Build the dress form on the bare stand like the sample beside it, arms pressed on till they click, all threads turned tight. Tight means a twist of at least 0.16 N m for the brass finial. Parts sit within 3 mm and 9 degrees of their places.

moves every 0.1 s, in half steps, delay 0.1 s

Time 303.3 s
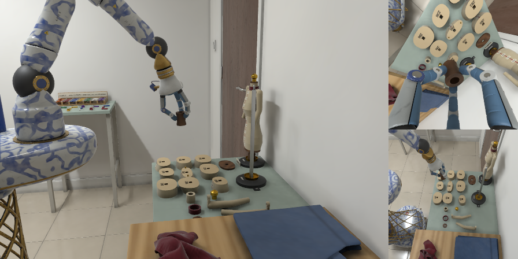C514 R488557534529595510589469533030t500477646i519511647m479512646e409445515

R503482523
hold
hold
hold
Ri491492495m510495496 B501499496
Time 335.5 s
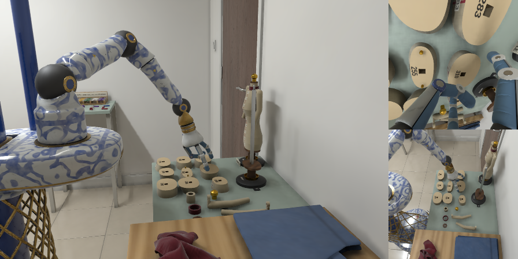C514 R507617561529596495594471483106t500527598i568539647m433539647e437494553

R500510500
R500512500500502502500t500500501
R500512500
R500510500500500500500t500500501
R500510500t500500501
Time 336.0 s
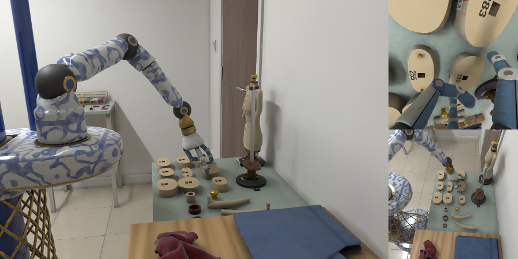C514 R507620561528596494594471482106t500527599i568539647m433539647e438496553

R498510500t500501502
R500510500t500501502
R500510500
R500512500t500499498
R500510500t500499497
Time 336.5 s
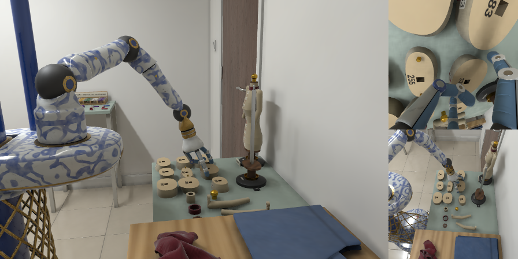C514 R507622561528596495594471482107t500528601i568539647m433539647e439498554

R500506500
hold
hold
hold
Rt500500501i491495502m507496501
Ri489494502m509495502
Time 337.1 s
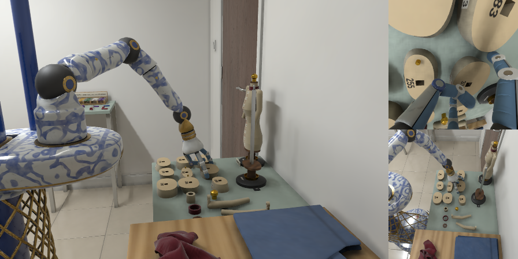C514 R507624561528596495594471482106t500527598i568539647m433538647e439500554

Ri490494502m509495502
Rt500500501i491495500m509495500
Rt500501502i489494501m510495501
Ri489496501m509497501
Rm509499501
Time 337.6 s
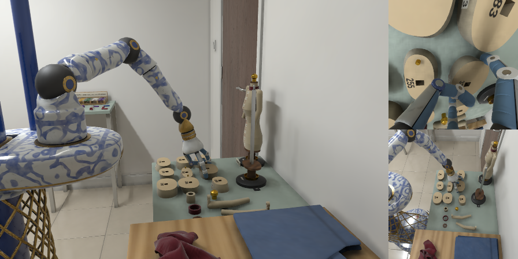C514 R507624561528596495594471482092t500528601i558531648m440532648e439500554

Rt500499498i490499501
Rt500499497
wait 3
R500478500
R500454500
R500434498
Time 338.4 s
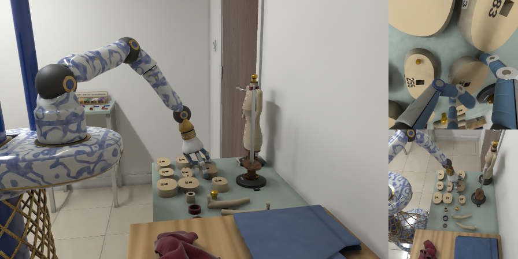C514 R507622561528596495594471482092t500527598i558531648m439532648e439498554

R504424497
R515410492
R524398489
R528394485
R532392486
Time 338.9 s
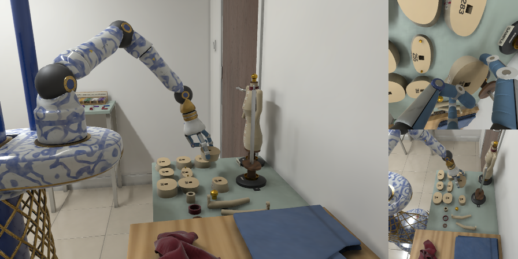C514 R509601560529596495594471482092t500527598i558531648m439533648e435483549

R532394486e485456478
R532392486498500500500
R532392486
R532394486
R532394484
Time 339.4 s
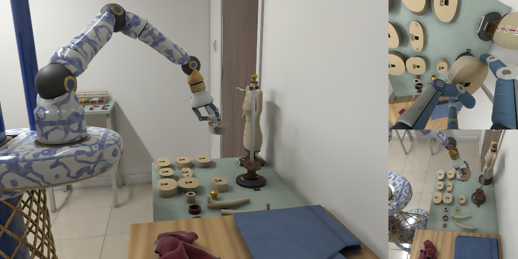C514 R517575556529596495594471483092t500527598i558531648m439533648e431471542

R532394486
R532392486
R534392484
R532394486e511486479
R534398484e518494482
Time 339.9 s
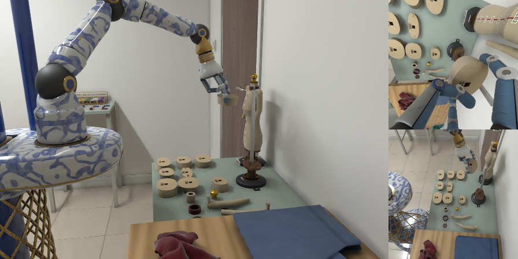C514 R526543552529596494594471483092t500527598i558531648m439533648e432463534

R543414481
R554436474
R562468472
R566494470
R560506473
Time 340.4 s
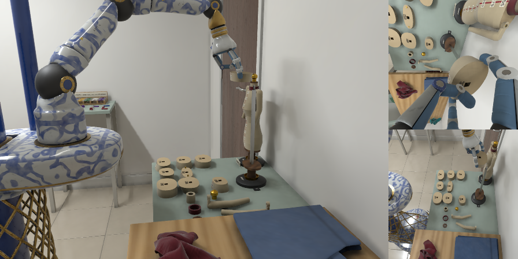C514 R538524546528596494594471482092t500527598i558531648m439533648e442464529

R547508478
R526504489
R508502497
hold
hold
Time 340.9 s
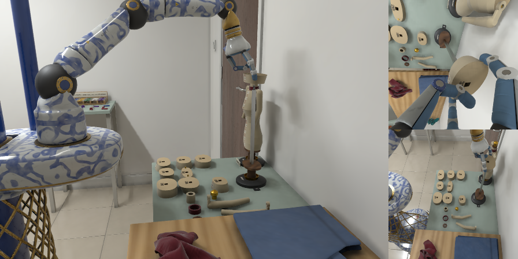C514 R548525542528596494594471482092t500527598i558531648m439533648e451470526

hold
R500504500500500496500
R500508500501500494500
R498508500501500494500
R500510500500500496500
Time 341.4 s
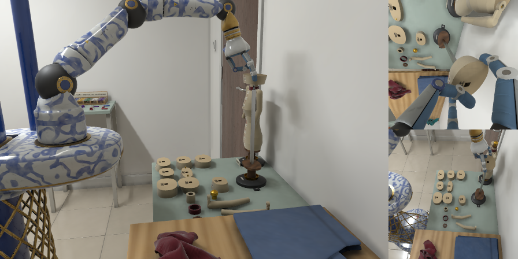C514 R549526542530595494593469482092t500527598i558531648m439533648e450469527

R500510500
R500510500
R500510500
R500512500
R500510500
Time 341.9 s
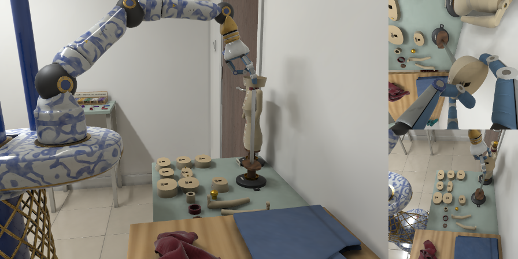C514 R549529542532595495593467482092t500527598i558531648m439533648e449469528

R500510500
R498510500
R498510500
R500510500
R500510500
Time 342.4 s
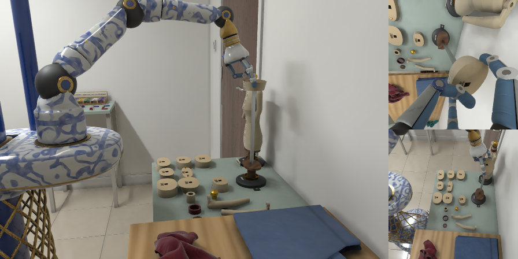C514 R548532542532595495593468482092t500527598i558531648m439533648e448469528

R500510500
R500508500
R500510500
R500510500
hold
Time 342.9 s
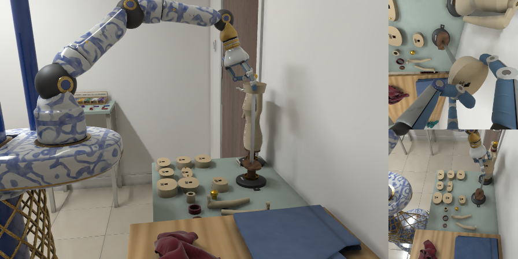C514 R549534542532595495593467482092t500527598i558531648m439533648e449470529

hold
hold
R500518500
R500538500502500500500
R500558500
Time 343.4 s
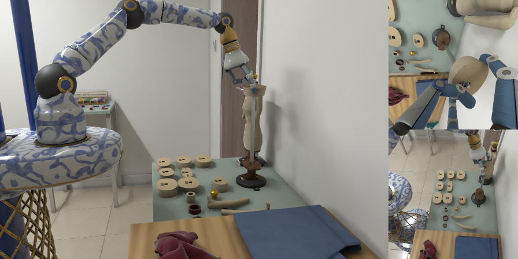C514 R549538542532595495593468482092t500527598i558531648m439533648e449470529

R500568500500502502500e508524517
R500576500500502502500e512530518
R500578502502500502500e512528514
R500580500
R500580500500500500500
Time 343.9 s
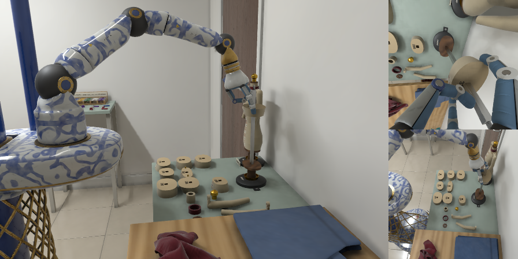C514 R549557542530595495593469481092t500527598i557531648m439533647e451476532

R500580500
R500580500
R500580500
R500580500
R500580502
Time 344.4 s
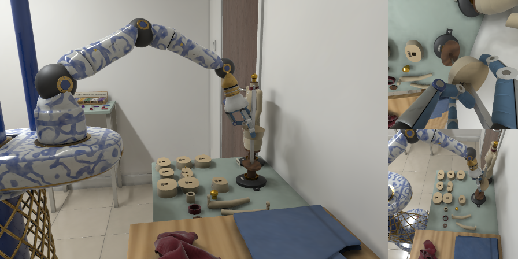C514 R549579542530595495593469481092t500527598i557531648m439533647e455485535

R500578500
R500574500
R500566500
R500552502
R500540500
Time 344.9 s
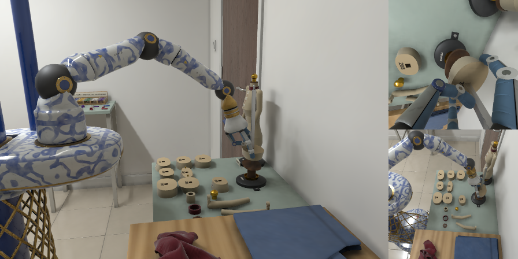C514 R549598542530595495593470481092t500527598i557531648m439533647e460496536

R500530500
R500524500
R500512500
hold
hold
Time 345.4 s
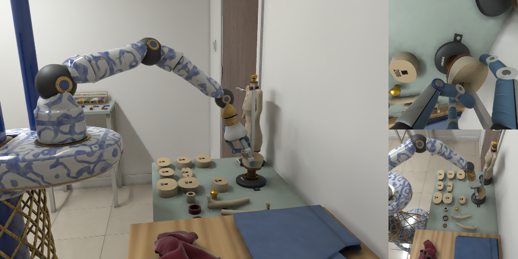C514 R549605542530595495593469481092t500527598i557531648m439533647e462501536

hold
Ri506504500m495503500
hold
Ri506504500
Ri507504499m497502500
Ri505503499m499502500
Rt500500501i502502499m500501500
hold
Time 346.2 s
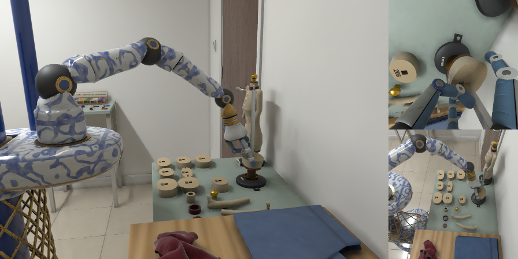C514 R549605542530595495593469481105t500527598i567537647m433538647e462500536

Rt500500501m501500499
Rt500500501m501501499
Rt500501502
hold
Rt500500501
R496498501t500499498
R484486502t500499497e484486512
R467476504e472468517
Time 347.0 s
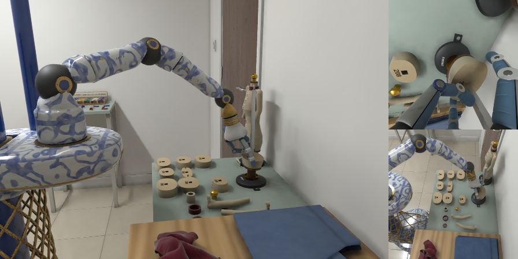C514 R549605542530595495593469481104t500528600i566538647m434538646e461500537

R447474507
R427480507500500502500
R411488501500498502500
R400496492500494504500t500500501
R398504479499490506500
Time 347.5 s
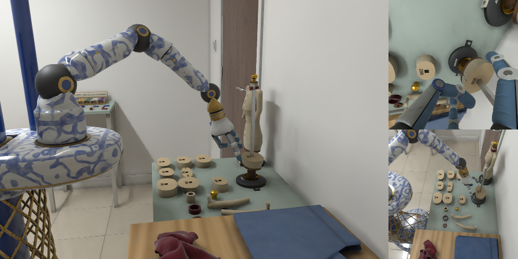C514 R536600544530595496593469481104t500527598i566538647m434538646e451487540

R397508469499486506500t500500501
R400510465499486506500t500500501
R400510463499486506500t500501502
R402512463499486506500t500501502
R402512463499486506500
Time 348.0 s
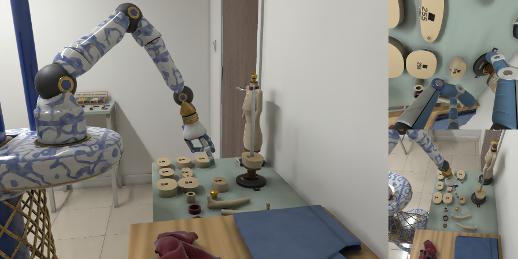C514 R506601536527596499596473493104t500528600i566538647m434538646e446471533

R402512463499486506500t500499498
R402512463499486506500t500499497
R404514464499488506500
R406516464497488506500
R417520469499488506500
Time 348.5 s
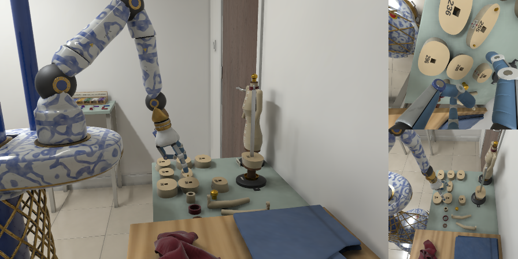C514 R482604528524597502597476504104t500527599i566538647m434538646e451464519

R433528475500490504500
R462536485t500500501
R484540496500498502500
R496526500t500500501
Rt500500501
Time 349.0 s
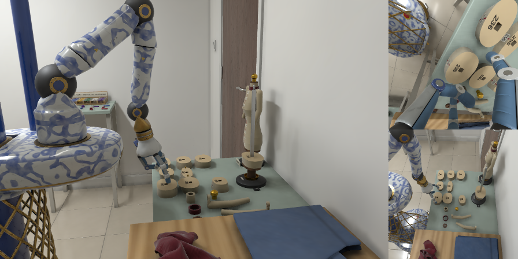C514 R465613522521598502597479512104t500527599i566538647m434538646e459470516

R500500500t500501502
hold
Ri498500500m501499501
Rt500499498m501499500
Rt500499497
hold
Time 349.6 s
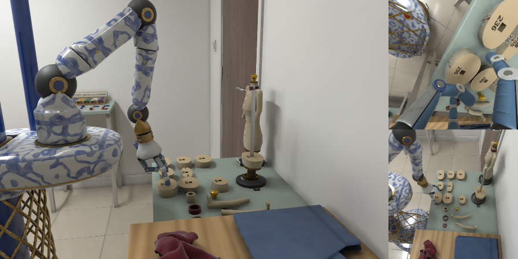C514 R465614522521598503597479512103t500528600i565538647m435538647e460471516

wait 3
Rt500500501
hold
Rt500500501
Rt500500501
Rt500501502
hold
hold
R500504498t500499498
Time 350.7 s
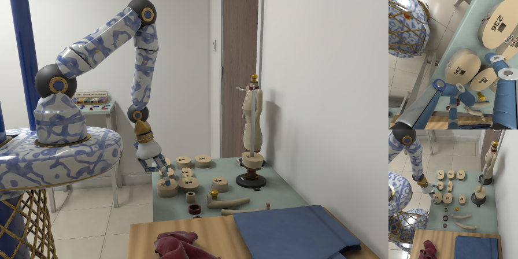C514 R465614522521598503597479512103t500528601i564538647m435537647e460471516

R500510498t500499497
R498512500
R498510500
R498510500
R500510498
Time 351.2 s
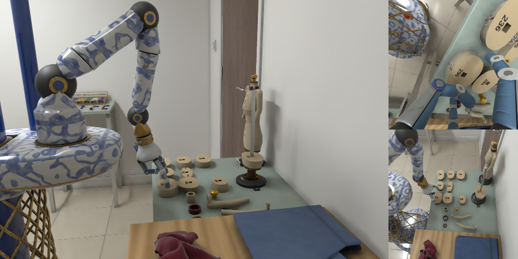C514 R465616521521598503597479512102t500527598i564538647m435537647e462474516

R500510498t500500501
R500510498
R498512500t500500501
R500512500t500500501
R500510500t500501502
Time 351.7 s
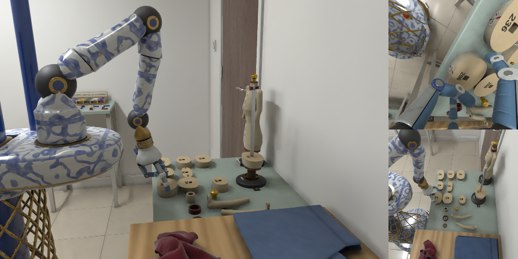C514 R464619521520598503597479512102t500527599i564538647m435537647e464477517

R500510500t500501502
R500510500t500500501
R500510500t500499498
R500512500t500499497
R500510500
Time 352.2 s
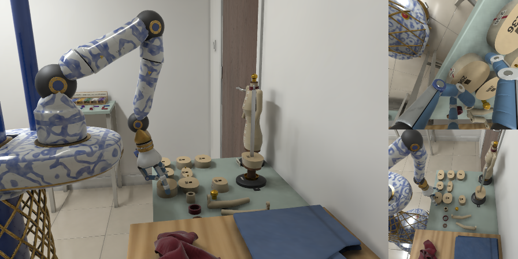C514 R465622521521598503597479512102t500528600i564538647m435537647e466480517

R500506500
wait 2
Rt500500501
Ri495497500m507496500
Ri489493502m513493502
Rt500501501i489493501m513493501
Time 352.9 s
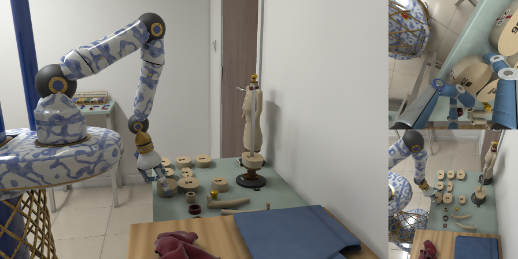C514 R465624521521598503597479512100t500527599i563537647m437536647e466482518

Rt500501502i487492501m515492501
Ri484493501m520491501
Ri484495502
Rt500499498i484497502m518495502
Ri484498502
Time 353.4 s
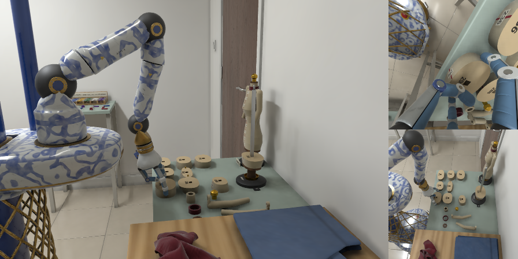C514 R465623521521598503597479512091t500528601i561530647m442530647e466482518

Rt500499498
hold
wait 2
R500480500
R500456500
R504438500
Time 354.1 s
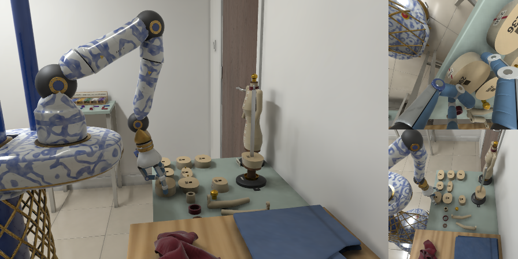C514 R465621521521598503597479512091t500527598i561531647m443529648e465480518

R512428501
R530420506
R547414508
R559412511
R565412514
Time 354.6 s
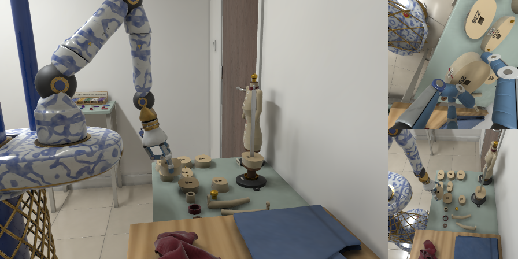C514 R472600522521598503597479512090t500527598i561531647m443528648e450460514

R566412516
R566412516498498500500
R567414514
R567414512
R567416512
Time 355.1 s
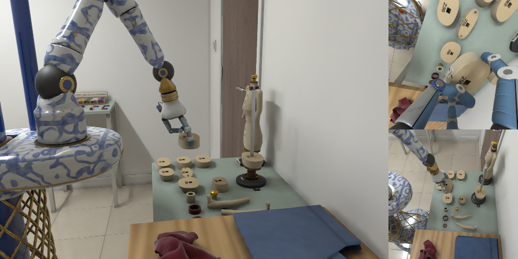C514 R490577527520598503597480513090t500527598i561531647m443528648e430450517

R567414514
R567414512
R567414512500500500500
R569414513
R569414515e513508508
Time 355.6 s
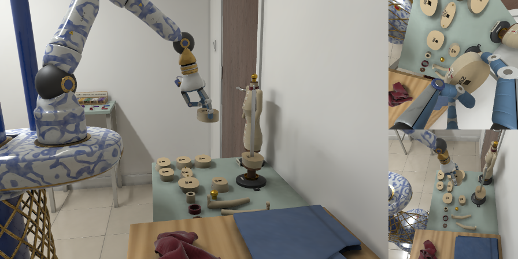C514 R506556530520598503597480513090t500527598i561531647m443528648e427448515

R567416514
R567416514
R569418513
R569422515
R571440515
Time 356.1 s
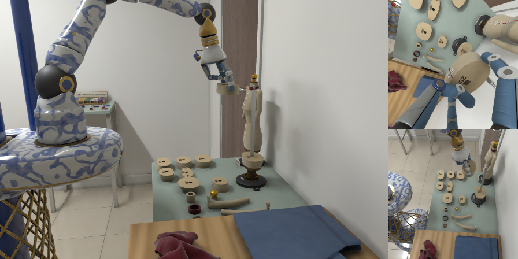C514 R525531534520598502597480513090t500527598i561531647m443528648e433451517

R573460515
R575484515
R573500515
R563510514
R549510510
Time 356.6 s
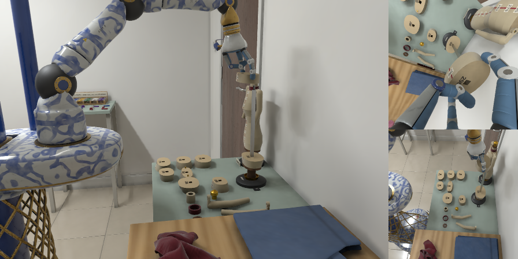C514 R544524538519598502597480513090t500527598i561531647m443528648e450464519

R528506505
hold
hold
R500498500
hold
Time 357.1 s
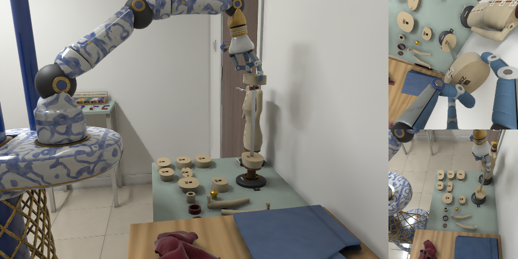C514 R549525539520598502597480513090t500527598i561531647m443528648e457470519

R500500498500500498500
R500504498501498494500
R499506496501498492500
R499510496501498494500
R498510498500500496500
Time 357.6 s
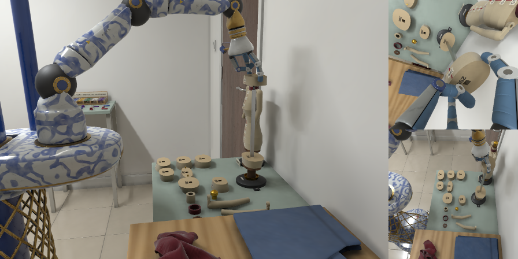C514 R549526538523597503596477514090t500527598i561531647m443528648e455468519

R500512500
R500510500
R500510500
R500510500
R500512500
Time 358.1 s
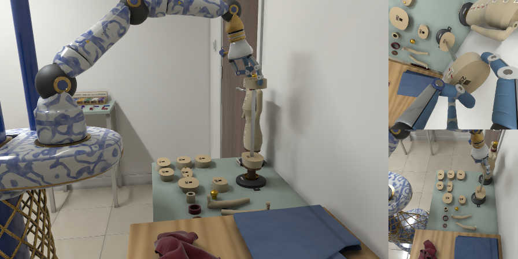C514 R549529538525597503596475514090t500527598i561531647m443528648e454467520

R500512498
R500510498
R500510500
R500510500
R500512500
